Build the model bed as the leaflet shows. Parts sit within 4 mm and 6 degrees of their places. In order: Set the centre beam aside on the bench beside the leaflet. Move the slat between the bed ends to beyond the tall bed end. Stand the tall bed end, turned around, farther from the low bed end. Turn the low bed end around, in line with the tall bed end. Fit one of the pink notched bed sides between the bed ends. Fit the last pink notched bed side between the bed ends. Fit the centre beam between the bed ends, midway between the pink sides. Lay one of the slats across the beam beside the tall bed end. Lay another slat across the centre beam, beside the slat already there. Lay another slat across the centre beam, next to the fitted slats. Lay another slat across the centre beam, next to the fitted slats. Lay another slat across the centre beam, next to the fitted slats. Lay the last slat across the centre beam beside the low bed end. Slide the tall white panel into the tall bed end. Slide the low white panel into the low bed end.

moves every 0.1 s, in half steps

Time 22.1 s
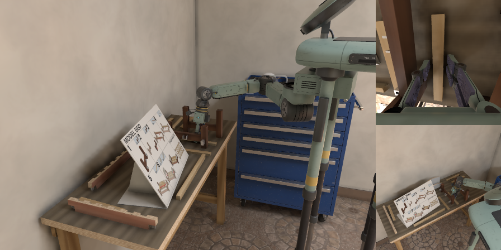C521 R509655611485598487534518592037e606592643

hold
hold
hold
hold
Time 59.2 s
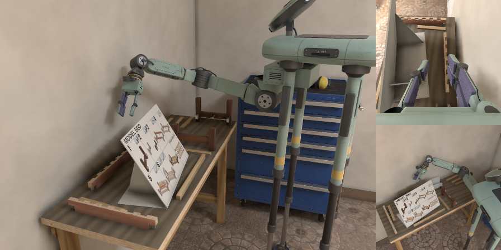C521 R428600555481576438405501530042e516579635

R447594462
R451596462499500503500
R457600464499498503500
R462602466
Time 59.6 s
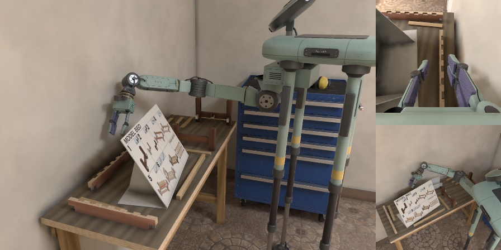C521 R419616548481576437404500529042e510589624

R470600469498500501500
R477594471
R484578478
R491556484
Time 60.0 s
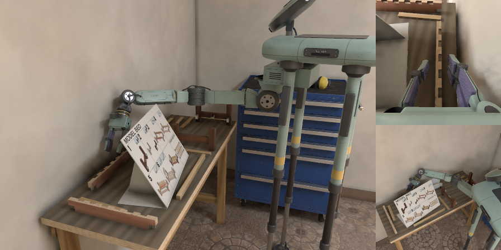C521 R414636541482575437404501529042e508598617

R497528493
hold
hold
hold
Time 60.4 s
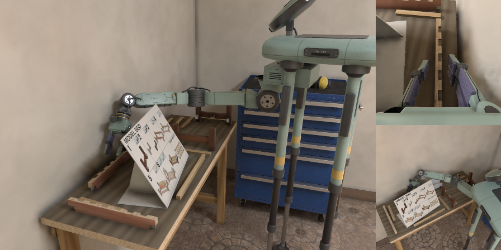C521 R414639540481575437404500529042e508600616

R498522494
R496542491501500502500
R496554486
R496550484
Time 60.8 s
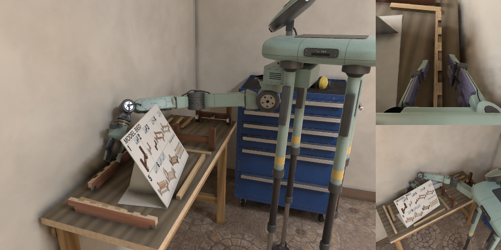C521 R413647538481575437404500529042e508604614

R496544484
R495540489
R497524493
hold
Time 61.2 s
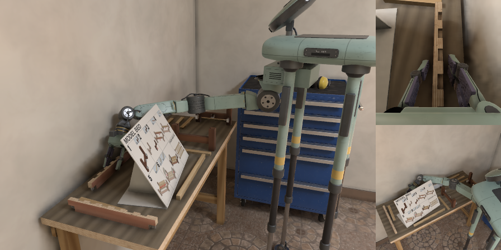C521 R412653536481575437404499529042e507607611

hold
R501500502500500500460
R501500502500500500460
R500500500500500500460
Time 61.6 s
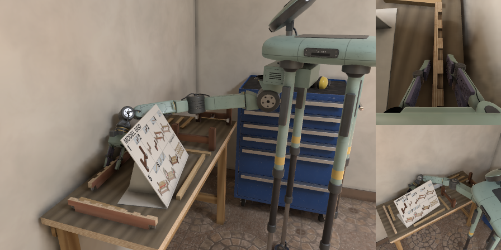C521 R412653536481575437404499529035e507607611

hold
hold
hold
hold
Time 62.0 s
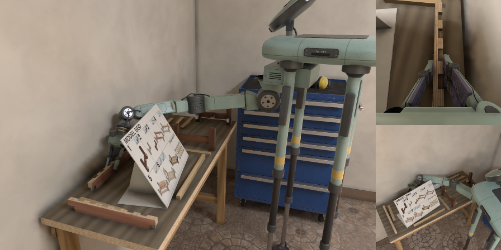C521 R412653536481575437404499529018e507607611

hold
hold
hold
R501482502
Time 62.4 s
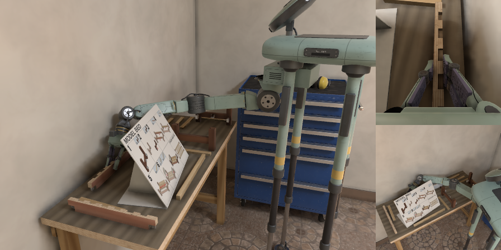C521 R412653536481575437404499529018e507607611

R504460505
R511434517500504500500
R523420534502506499500
R535418552502506499500
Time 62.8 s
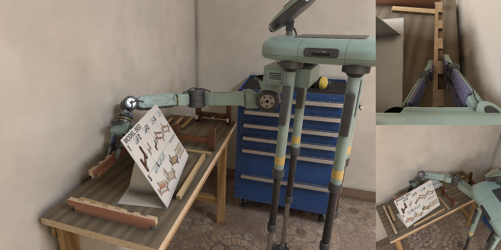C521 R416640541478576438405499532018e508602619

R544424564499506498500
R549432575499506498500
R551440579501506497500
R553444584
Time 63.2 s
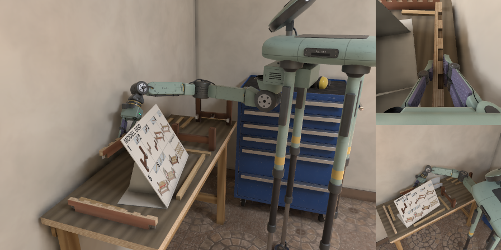C521 R425628555476576440407499536018e516595638

R554450586502502499500
R553454590502500499500
R555460590501498497500
R554464592501496497500
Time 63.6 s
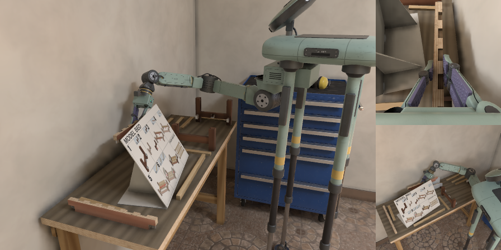C521 R437617575476577441407499537018e526591654

R553468595501494497500
R551470596502490499500
R552474597502488499500
R552478597501486497500
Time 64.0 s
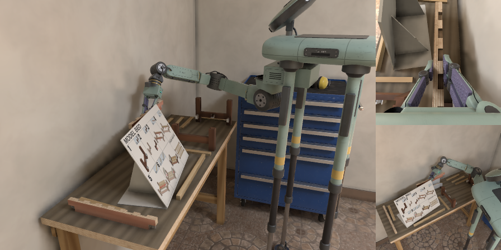C521 R448612595480578441405499531018e538590666

R551480600501486497500
R550482598502484499500
R551486600502482499500
R550488598502480499500
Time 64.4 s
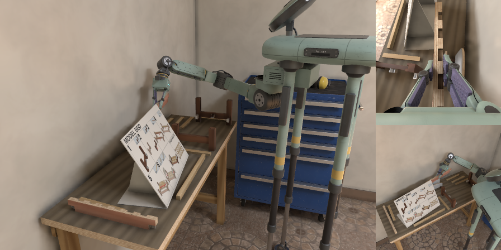C521 R458609613486579440402499522018e548591673

R551490600502478499500
R552490602500476500500
R553492599499476498500
R555494598499474498500e527490512
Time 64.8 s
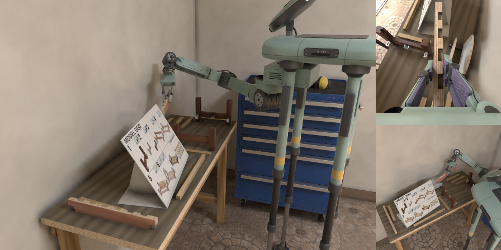C521 R470607636497579439400500504018e555592677

R558494595499474498500e531466513
R562494595497472499500e540448511
R564494590497472499500e535442507
R568494580496474500500e539444505
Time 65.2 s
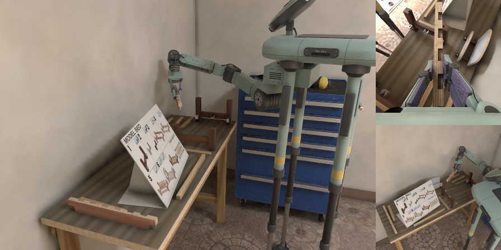C521 R483606655510578438401500484018e562583680

R574492562493476499500e544450505
R573490530490482498500e550474509
R570488501488490497500e555480512
R572488465482498494500e571480513
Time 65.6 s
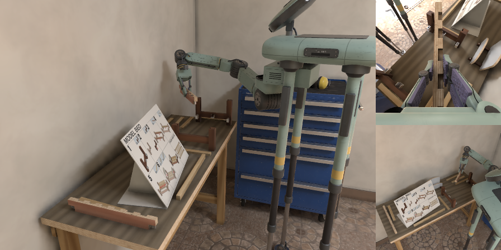C521 R496604660517574434403499474018e573576682

R571488437482506494500e587490515
R570492418483512496500e593498515
R566496409483518496500e601506512
R564502410486524497500e607512507
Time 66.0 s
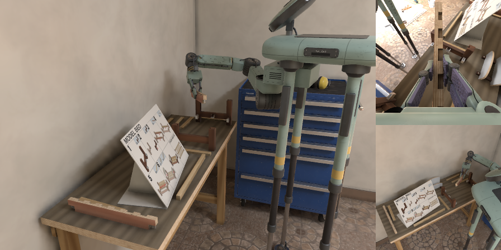C521 R512603643512564424401500483018e592574685

R567508413490530498500e614522502
R572518428497534499500e626516490
R574528445504536500500e636506477
R571538468509536501500e632496464
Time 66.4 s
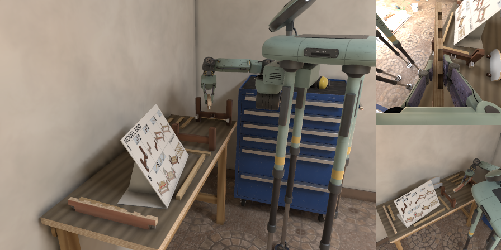C521 R527608629494564424400500507018e617577683

R570546486513536499500
R567552500516534496500
R561552507517530495500
R546548511514522496500
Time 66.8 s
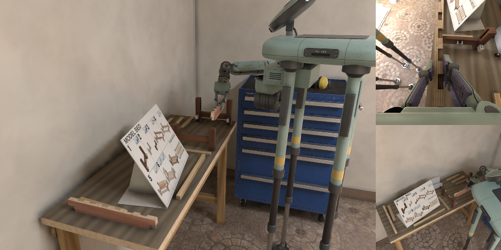C521 R540618629479572434405500530018e642575672

R528540510510514498500
R511524506506506498500
R503508503
Re499490498
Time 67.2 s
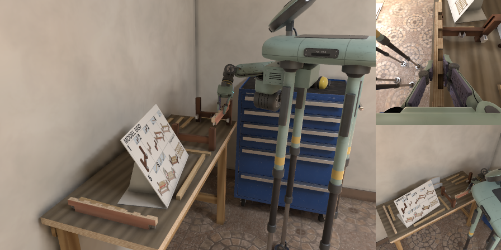C521 R543623630477575438406500534018e647575668

hold
hold
R501512502
R502524504
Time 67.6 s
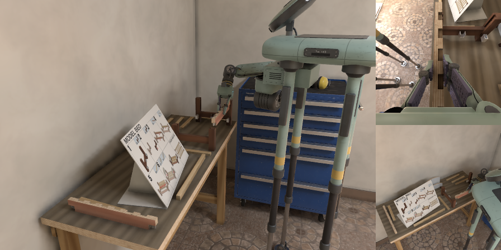C521 R543624630477575437406500534018e647575668

R502528504502502499500
R502530504
R501528502
R501530502
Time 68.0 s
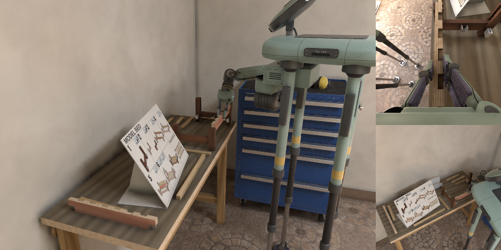C521 R543631631477575438406500535018e648577669

R500534500
R499538498
R499540498e496510506
R500534500e495506504
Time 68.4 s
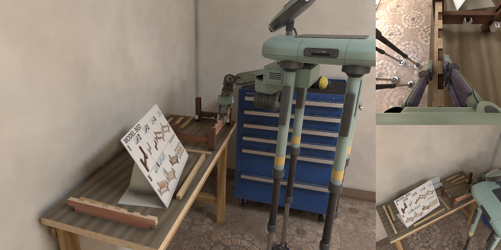C521 R543638631477575438406500535018e647580670

R501522502
hold
hold
R500498500
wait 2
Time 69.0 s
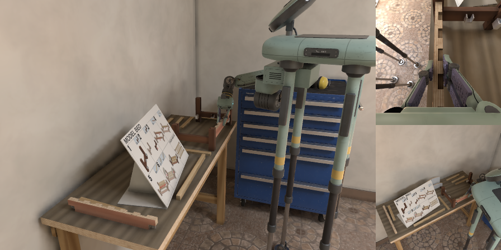C521 R543640631477575438406500535018e647580670

R500506500500498500500
R500512500
R500518500
R501518502
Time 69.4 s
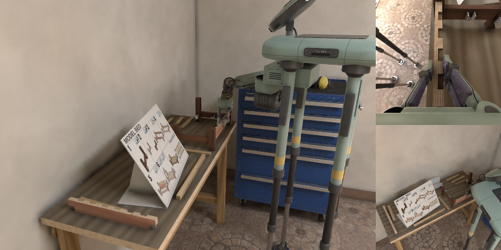C521 R543643631477575438406500534018e646582671

R502520499500500500500
R502516499
R502510499
hold
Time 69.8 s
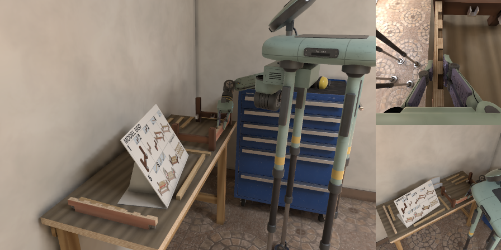C521 R543646631477575438406500534018e646583671

R500500500
hold
R500500500498500501514
hold
hold
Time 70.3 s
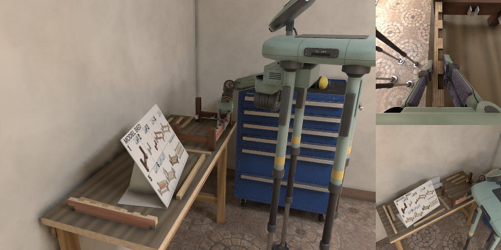C521 R543646631477575438406500534022e646583671

hold
hold
hold
hold
hold
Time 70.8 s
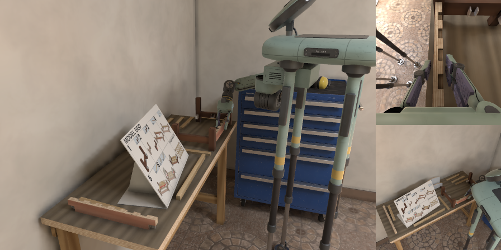C521 R543646631477575438406500534032e646584671

R502480506
R505460511
R504450514
R499452507502502499500
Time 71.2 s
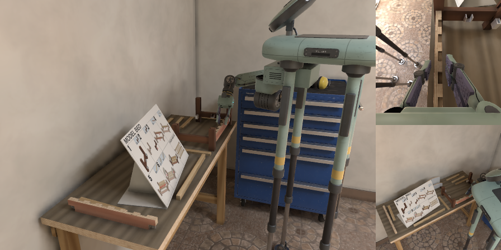C521 R544638633477575438406500534032e648581670

R483458490506506498500e488462498
R463466468507510497500e468446507
R442476444510514493500
R428482428512518493500e418436526
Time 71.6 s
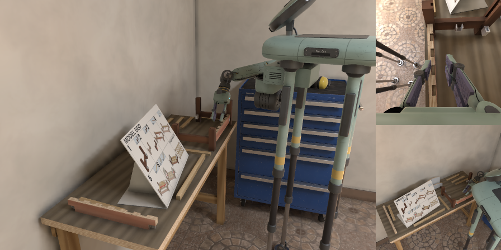C521 R535632625475580445409501542032e641571671

R421486421511518495500e403466537
R417488418508518499500e391496544
R420490419503514501500e385504540
R420490414497512503500e376504531
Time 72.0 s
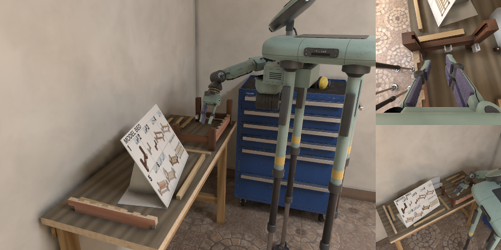C521 R519629608471583452414500551032e619566679

R425494410493512505500e379506523
R432496407492512506500e384506512
R440498404492514506500e386508507
R440498399492516508500e376516500
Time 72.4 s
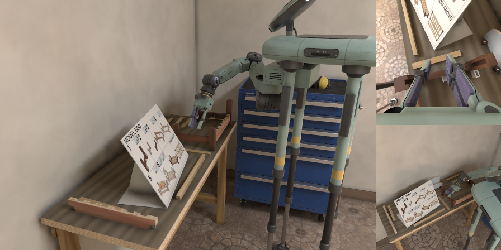C521 R505629589465580451419500559032e593566682

R444498398491518508500e374520490
R450498397491518508500e374518479
R457496394492522508500e370508464
R464494389494526507500e366490444
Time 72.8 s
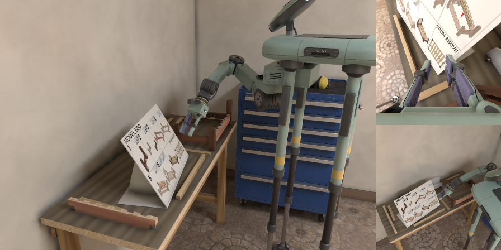C521 R495628567454575453428500570032e566569678

R480490391496532506500e363494428
R496484398497536503500e365504416
R513478408499538503500e372500402
R523476421500536500500e389498393
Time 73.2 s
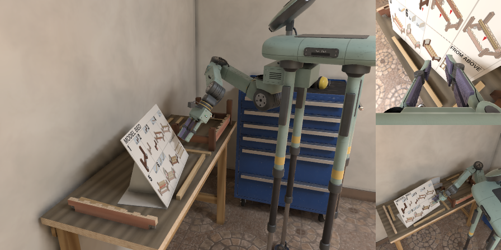C521 R495625547443574465447500585032e539568661

R524476438502528499500e417494407
R515478454501520497500e441502427
R506488478e471504462
hold
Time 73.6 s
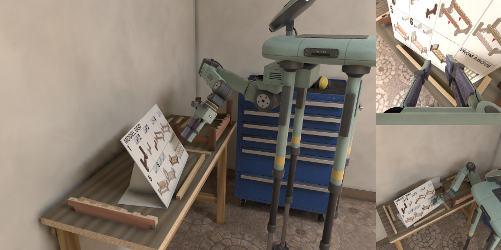C521 R498621539440575472458500591032e526568645

hold
hold
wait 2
R499502498
hold
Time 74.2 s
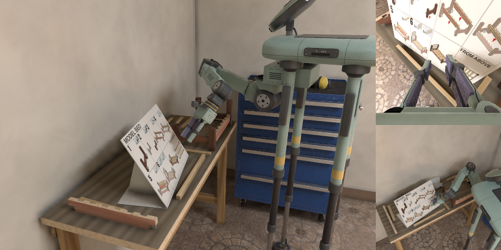C521 R498621539440575472458500591032e526568645

hold
hold
B499501500
B497504500
B494510500
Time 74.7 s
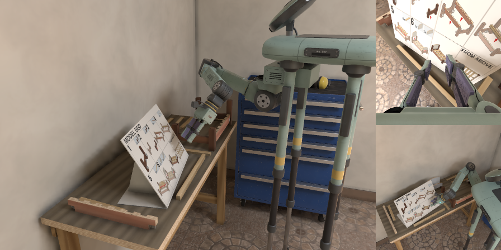C521 R498621537440575472458500591032e526568645

B490517500
B486525500
B482531500
B479536500
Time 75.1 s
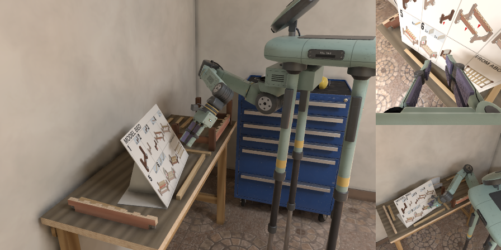C521 R497621525440575472458500591032e525568634

B477539500
B476541499
B475541499
B475541500
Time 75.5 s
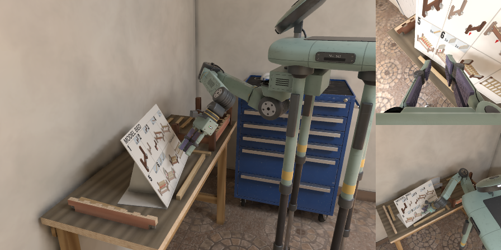C521 R496621505440575472458500591032e524568615

B477538500
B480535500
B483531500
B486524500
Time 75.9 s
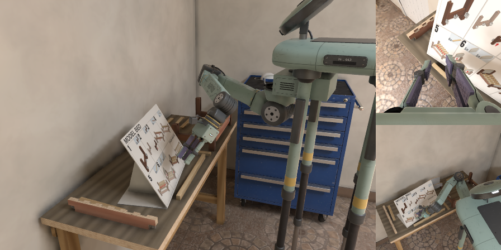C521 R495621489440575472458500591032e523568597

B489517500
B494510500
hold
hold
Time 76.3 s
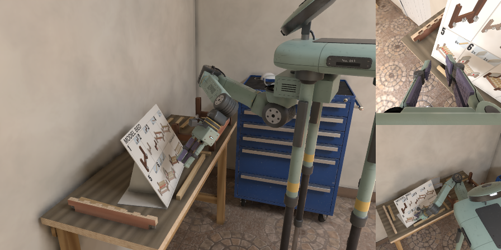C521 R495621484440575472458500591032e523568591

hold
hold
hold
hold
hold
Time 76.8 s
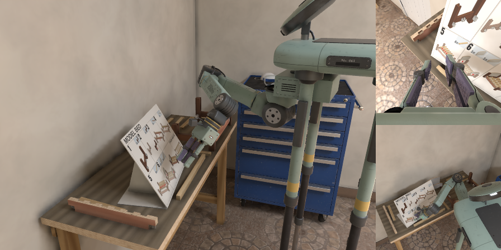C521 R495621485440575472458500591032e523568592

R493490490500504500510
R486484478499508503500
R473494457499516503500e457514436
R461512443499524503500e441528408
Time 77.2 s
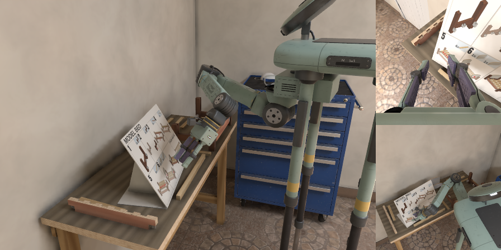C521 R492619480438574475463500593042e519568585

R451524430501530502500e442518388
R445522426501532502500
R440520425501534502500
R431520429498536501500
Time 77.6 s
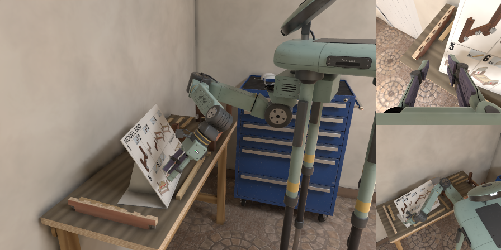C521 R481624465433574490485500599042e509571561

R424524439498536501500
R418526450500536500500
R413530459500536500500
R410530467500536500500e500518413
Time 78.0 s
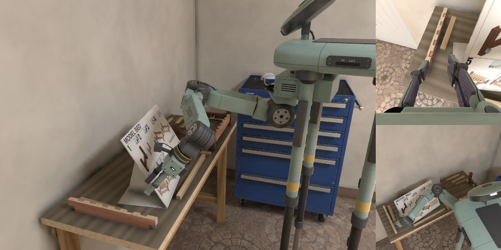C521 R465629454434574508511500599042e506576540

R410534473500534500500e504520418
R420534480498530501500
R439534489498520501500
R459530496498512501500
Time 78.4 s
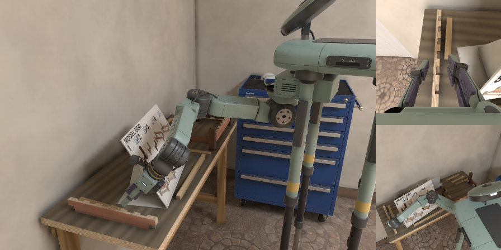C521 R448637450437575522532499595042e507581524

R480516498
hold
hold
hold
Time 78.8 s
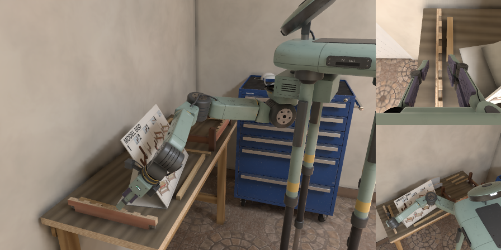C521 R446639449438575523534500594042e507583522

hold
hold
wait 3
R495520504
R490542507502502499500
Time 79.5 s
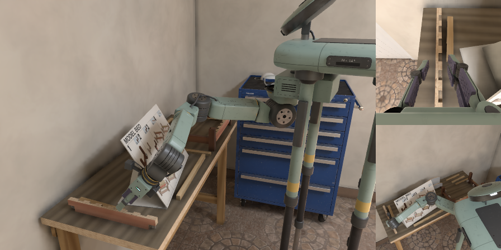C521 R446640450437575522534500594042e507583523

R486554508
R487550505
R487546505
R487540505
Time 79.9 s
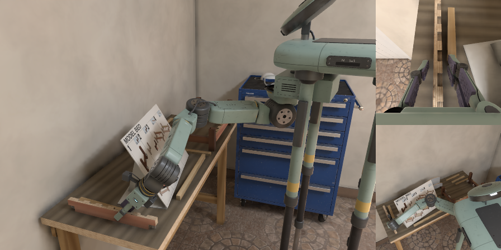C521 R442651451438575524535499594042e506589522

R493524503
hold
R500500500
R500500500500500500460
R500500500500500500460
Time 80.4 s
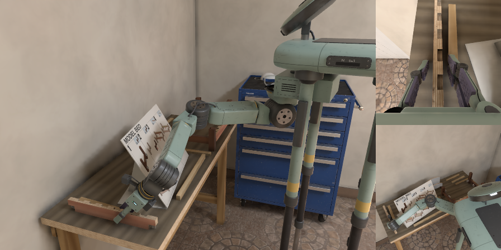C521 R442653451438575524535499594041e506591522

R500500500500500500460
hold
hold
hold
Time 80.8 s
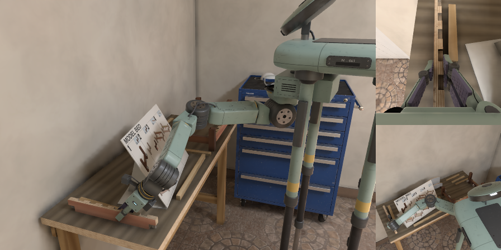C521 R442653451438575524535499594018e506591522

hold
hold
hold
hold
